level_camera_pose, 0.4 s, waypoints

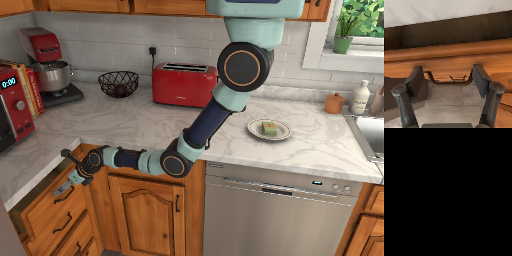R -486 721 807, -74 67 8, 22 12 97, 78. Camera 800, 0 50 87, 100 -1 0
R379680452426567508522512597078

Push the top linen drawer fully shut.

R366680454424564509522512597078
